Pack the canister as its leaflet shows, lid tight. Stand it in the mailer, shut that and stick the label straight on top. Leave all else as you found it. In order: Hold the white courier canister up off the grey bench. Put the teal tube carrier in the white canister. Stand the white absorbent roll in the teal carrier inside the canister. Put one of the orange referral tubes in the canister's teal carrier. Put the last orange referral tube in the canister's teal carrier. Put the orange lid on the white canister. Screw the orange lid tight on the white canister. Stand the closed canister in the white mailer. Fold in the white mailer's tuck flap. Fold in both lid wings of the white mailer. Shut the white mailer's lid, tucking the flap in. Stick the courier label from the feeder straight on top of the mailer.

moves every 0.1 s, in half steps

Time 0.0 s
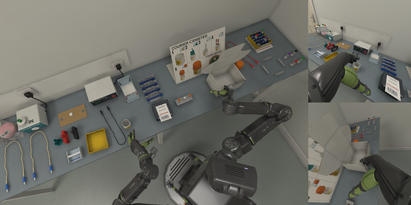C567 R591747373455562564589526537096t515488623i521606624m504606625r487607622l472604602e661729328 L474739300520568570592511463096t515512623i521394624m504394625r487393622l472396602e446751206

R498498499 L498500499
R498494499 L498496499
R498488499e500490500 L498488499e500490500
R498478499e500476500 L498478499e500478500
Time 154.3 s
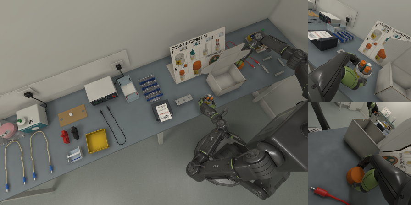C567 R653788448500600500422500438049t515512624i524577625m507577625r490540560l479540554e701718403 L579770365530552580594499466048t515484624i524422625m506422625r490457556l478458551e547752253

hold
R504492498r500501498l500501498 L499494497
R507488500 L498490499
R519480500 L496484502
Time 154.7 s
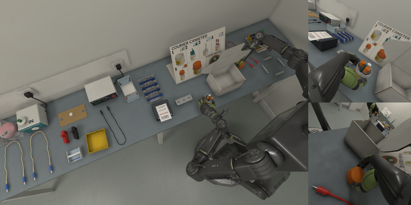C567 R654786448500600500422500438049t515512624i524577625m506577625r490541558l479541552e701718403 L579769365530552580594499466048t515484624i524422625m506422625r490457556l478458551e547752253

R532474498502498501500r500501499l500501499 L497478505
R551466493503496502500e549478497 L497470505
R567460487503492502500e566468488 L494468506
R575452473504488505500r499501499 L492470505
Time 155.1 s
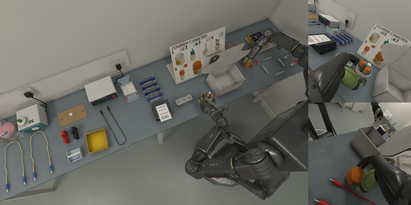C567 R667779447499600502425501434049t515512624i524577625m506577625r490542557l478542551e712713401 L578763367530552580594499466048t515484624i524422625m506422625r490457556l478458551e546751256

R571442456506482506500 L495474504
R548434440508480507500 L496480502
R520430428508480507500 L497486501
R489430421507480504500 L496492500
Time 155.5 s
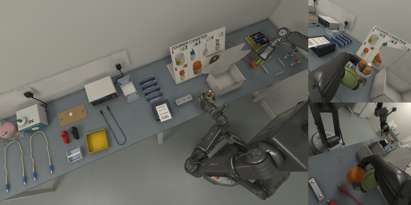C567 R675764434493599508435502424049t515512624i524577625m506577625r490542556l478542551e732705393 L578760368530552580594499466048t515484624i524422625m506422625r490457556l478458551e545750258

R464432420507482504500
R442438423505486503500
R429444424504486500500
R423448427504488500500
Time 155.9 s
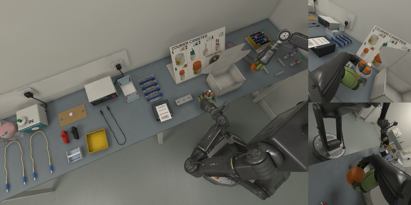C567 R662752417491599512445505417049t515512624i524577625m506577625r490542556l478542551e737701390 L577760368530552580594498466048t515484624i524422625m506422625r490457556l478458551e545750258

R419452430503490502500
R415456432502490501500e459502529
R411460434503490499500e446502535
R410462436503490499500
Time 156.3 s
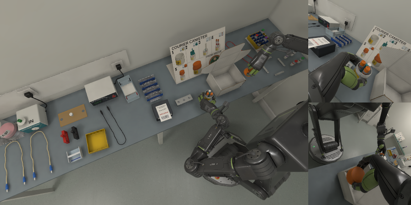C567 R643743403490599514451507413049t515512624i524577625m506577625r490542556l478542551e728701396 L577760368530552580594499466048t515484624i524422625m506422625r490457556l478458551e545750258

R408464435501490498500
R406468438499492497500
R406470438499492497500e399500535
R405474440499492497500e394492529
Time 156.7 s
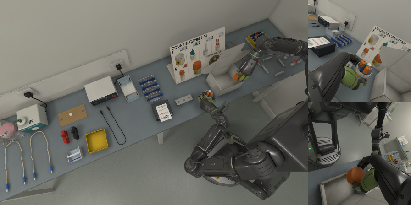C567 R623736390492599513457508410049t515512624i524577625m506577625r490542556l478542551e709703404 L577760368530552580594498466048t515484624i524422625m506422625r490457556l478458551e545750258

R403476441499490497500
R400480444498490496500
R399486446498490496500
R398494448496490495500
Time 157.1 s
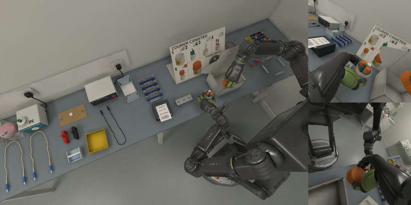C567 R601733378495599510465507407049t515512624i524577625m506577625r490542556l478542551e682702407 L577760368530552580594498466048t515484624i524422625m506422625r490457556l478458551e545750258

R399500450493490496500e382496482
R406508459491490495500e393494475
R416514465490490494500
R437514476491490495500
